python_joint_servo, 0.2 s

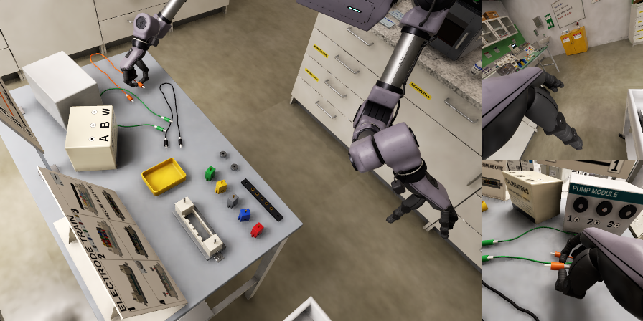R joints -34 51 66 -37 21 124, 292 -568 38, 17 42 -89, 88 -47 -5, 3, tips 15 33 108, 22 56 110, 5 45 64, -12 42 57, -27 39 52. L joints 28 3 94 -48 -109 83, 513 424 324, 21 20 -96, 22 -96 -15, 96, tips 15 12 123, 26 -105 124, 5 -106 125, -16 -106 122, -40 -102 103. Torso joints 655. Base. Camera 1057 148 1012, -56 -18 -81, -47 87 13
right.servo_j([-0.595, 0.884, 1.157, -0.644, 0.370, 2.165])
right.gripper.move(0.003)
right.move_thumb(0.015, 0.033, 0.108)
right.move_index(0.022, 0.056, 0.110)
right.move_middle(0.005, 0.045, 0.064)
right.move_ring(-0.012, 0.042, 0.057)
right.move_little(-0.027, 0.039, 0.052)
left.servo_j([0.494, 0.055, 1.642, -0.845, -1.910, 1.445])
left.gripper.move(0.096)
left.move_thumb(0.015, 0.012, 0.123)
left.move_index(0.026, -0.105, 0.124)
left.move_middle(0.005, -0.106, 0.125)
left.move_ring(-0.016, -0.106, 0.122)
left.move_little(-0.040, -0.102, 0.103)
torso.move(0.655)
base.move(0.000, 0.000, 0.000)

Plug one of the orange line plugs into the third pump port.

right.servo_j([-0.598, 0.882, 1.161, -0.623, 0.340, 2.179])
right.gripper.move(0.000)
right.move_thumb(0.016, 0.037, 0.107)
right.move_index(0.022, 0.050, 0.107)
right.move_ring(-0.011, 0.042, 0.057)
right.move_little(-0.027, 0.038, 0.053)
